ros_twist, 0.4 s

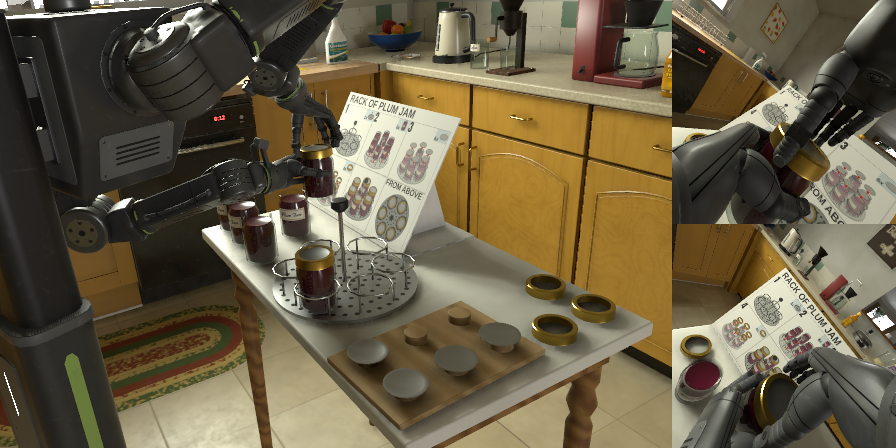R 469 -46 220, -1 -4 -100, 100 -4 -1, 79, tips 12 -6 104, 18 84 105, 3 86 105, -11 84 103, -24 84 88. L 480 -63 175, 70 -69 -18, -70 -71 1, 53, tips 13 -4 104, 17 -69 105, 3 -70 105, -11 -73 102, -23 -74 91. Base. Camera -354 -848 532, 68 62 -39, 65 -75 -7

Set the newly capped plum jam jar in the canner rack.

right_twist: {linear: {x: -0.006, y: -0.006, z: -0.001}, angular: {x: -0.01, y: 0.05, z: 1.74}}
right_gripper: {position: 0.081}
right_thumb: {thumb_x: 0.000, thumb_y: 0.000, thumb_z: 0.000}
right_index: {index_x: 0.000, index_y: 0.000, index_z: 0.000}
right_middle: {middle_x: 0.000, middle_y: 0.000, middle_z: 0.000}
right_ring: {ring_x: 0.000, ring_y: 0.000, ring_z: 0.000}
right_little: {little_x: 0.000, little_y: 0.000, little_z: 0.000}
left_twist: {linear: {x: -0.007, y: -0.007, z: 0.001}, angular: {x: 0.01, y: -0.04, z: -0.62}}
left_gripper: {position: 0.038}
left_thumb: {thumb_x: 0.000, thumb_y: 0.000, thumb_z: 0.000}
left_index: {index_x: 0.000, index_y: 0.000, index_z: 0.000}
left_middle: {middle_x: 0.000, middle_y: 0.000, middle_z: 0.000}
left_ring: {ring_x: 0.000, ring_y: 0.000, ring_z: 0.000}
left_little: {little_x: 0.000, little_y: 0.000, little_z: 0.000}
cmd_vel: {linear: {x: 0.000, y: 0.000}, angular: {z: 0.000}}
